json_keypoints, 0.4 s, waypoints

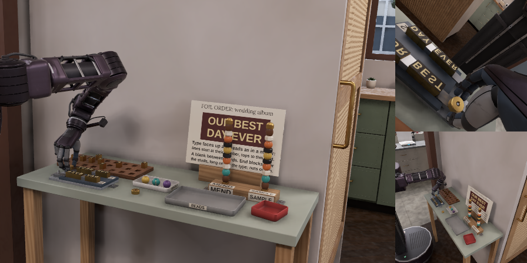R 395 -15 31, 0 1 -100, -98 -18 0, 27, tips 13 20 104, 20 59 105, 5 60 105, -8 34 52, -18 33 48. Base. Camera -601 -1058 462, 84 49 -21, 51 -86 5
{"arm": {"points": [395.2, -16.1, 150.9, 417.6, -10.8, 30.9, 371.7, -19.5, 31.0], "thumb": [13.0, 19.7, 104.2], "index": [20.0, 58.5, 105.2], "middle": [5.1, 59.6, 105.4], "ring": [-8.4, 34.2, 51.7], "little": [-18.4, 33.4, 48.0]}, "base": [0.0, 0.0, 0.000]}

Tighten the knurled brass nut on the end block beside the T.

{"arm": {"points": [395.0, -15.2, 152.9, 403.2, 6.7, 32.9, 386.2, -37.0, 33.0], "thumb": [12.9, 20.5, 104.2], "index": [20.0, 58.0, 105.1], "middle": [5.6, 59.5, 105.4], "ring": [-8.4, 34.1, 53.9], "little": [-18.2, 33.5, 48.5]}, "base": [0.0, 0.1, 0.000]}
